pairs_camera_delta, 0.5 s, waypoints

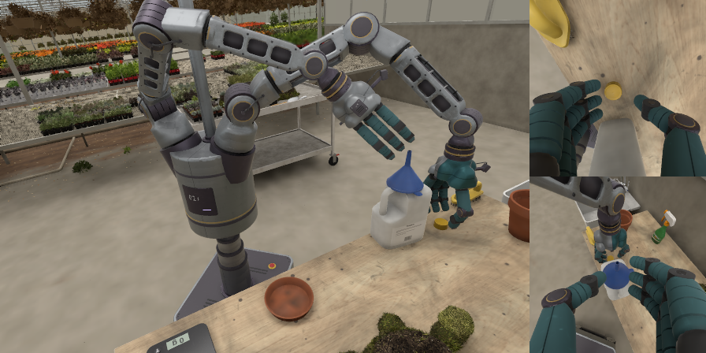R 400 -114 932, 77 58 28, -2 45 -89, 49, tips 0 -40 232, 37 37 235, 0 37 235, -37 37 235. L 662 136 1095, 10 88 47, 9 47 -88, 70, tips 0 51 232, 37 -48 234, 0 -48 234, -37 -48 234. Camera 784, -10 -87 -49

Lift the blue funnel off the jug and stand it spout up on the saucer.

R: position x=+33 y=+24 z=+13 rotation rx=+0.0 ry=+0.4 rz=+0.2 grip=-13 thumb thumb_x=+0 thumb_y=+8 thumb_z=+0 index index_x=+0 index_y=-7 index_z=+0 middle middle_x=+0 middle_y=-7 middle_z=+0 ring ring_x=+0 ring_y=-7 ring_z=+0 | L: position x=+0 y=+0 z=-1 grip=+1 thumb thumb_x=+0 thumb_y=+0 thumb_z=+0 index index_x=+0 index_y=+0 index_z=+0 middle middle_x=+0 middle_y=+0 middle_z=+0 ring ring_x=+0 ring_y=+0 ring_z=+0
